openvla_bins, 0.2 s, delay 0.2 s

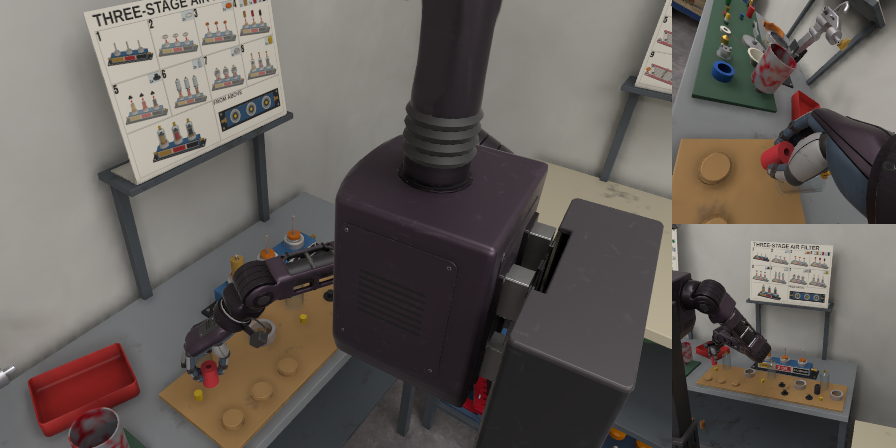R -225 262 928, -2 82 58, -97 12 -20, 21, tips 12 21 104, 20 54 105, 5 55 105, -8 34 50, -18 33 46. Base. Camera 852, 2 -82 -58

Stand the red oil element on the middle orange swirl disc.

134 98 150 127 137 133 18 127 127 128 128 128 128 128 128 128 128 129 127 128 129 127 128 128 128
